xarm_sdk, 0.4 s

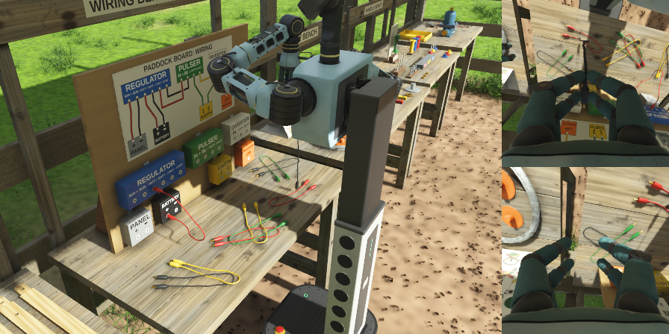R 297 -401 239, 7 2 -100, -17 98 0, 36, tips 19 -26 131, 19 26 131, -19 26 131, -19 -26 131. L 245 -95 473, 1 0 -100, -19 98 0, 0, tips 19 9 129, 19 -8 129, -19 -12 131, -19 11 131. Base. Camera -492 1227 992, 50 -72 -49, -83 -56 -2
right.set_servo_cartesian([297.1, -401.3, 238.5, 179.8, 4.1, -170.1])
right.set_gripper_position(274)
right.move_thumb(18.6, -26.1, 130.9)
right.move_index(18.6, 26.1, 130.9)
right.move_middle(-18.6, 26.0, 130.9)
right.move_ring(-18.6, -25.9, 131.0)
left.set_servo_cartesian([245.2, -95.2, 473.2, -180.0, 0.6, -169.1])
left.set_gripper_position(3)
left.move_thumb(18.8, 8.7, 129.3)
left.move_index(18.6, -7.8, 129.1)
left.move_middle(-18.6, -12.5, 130.5)
left.move_ring(-18.6, 10.5, 130.6)
base.move(0.0, 0.0, 0.0)

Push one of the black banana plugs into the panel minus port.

right.set_servo_cartesian([296.5, -401.4, 238.3, 179.8, 4.1, -170.1])
right.set_gripper_position(277)
right.move_thumb(18.6, -26.4, 131.0)
right.move_index(18.6, 26.5, 131.0)
right.move_middle(-18.6, 26.5, 131.1)
right.move_ring(-18.6, -26.3, 131.1)
left.set_servo_cartesian([243.6, -94.7, 507.7, -180.0, 0.2, -169.9])
left.set_gripper_position(0)
left.move_thumb(18.7, -5.1, 121.5)
left.move_index(18.6, 14.2, 116.0)
left.move_middle(-18.6, 16.0, 115.4)
left.move_ring(-18.6, -17.7, 114.5)
base.move(0.2, 0.0, 0.0)
